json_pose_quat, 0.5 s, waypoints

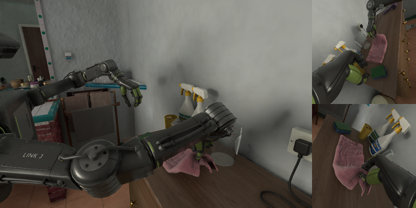R 634 -321 82, 3 4 -100, 48 87 5, 1, tips 17 43 122, 23 60 125, 7 59 124, -11 43 56, -22 42 51. L 520 28 200, 12 -14 -98, -61 77 -18, 24, tips 15 -27 124, 24 -66 125, 6 -66 125, -10 -40 66, -22 -39 60. Camera 282 -696 427, 43 86 -29, 89 -45 -2
{"right": {"position": [0.634, -0.321, 0.082], "rotation": [0.009, 0.250, 0.968, 0.024], "gripper": 0.001, "thumb": [0.017, 0.043, 0.122], "index": [0.023, 0.060, 0.125], "middle": [0.007, 0.059, 0.124], "ring": [-0.011, 0.043, 0.056], "little": [-0.022, 0.042, 0.051]}, "left": {"position": [0.520, 0.028, 0.200], "rotation": [0.032, -0.328, 0.940, -0.084], "gripper": 0.024, "thumb": [0.015, -0.027, 0.124], "index": [0.024, -0.066, 0.125], "middle": [0.006, -0.066, 0.125], "ring": [-0.010, -0.040, 0.066], "little": [-0.022, -0.039, 0.060]}}

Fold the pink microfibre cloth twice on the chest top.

{"right": {"position": [0.635, -0.282, 0.115], "rotation": [0.000, 0.225, 0.974, -0.002], "gripper": 0.000, "thumb": [0.019, 0.066, 0.111], "index": [0.021, 0.045, 0.119], "middle": [0.006, 0.046, 0.118]}, "left": {"ring": [-0.010, -0.040, 0.065], "little": [-0.021, -0.039, 0.060]}}
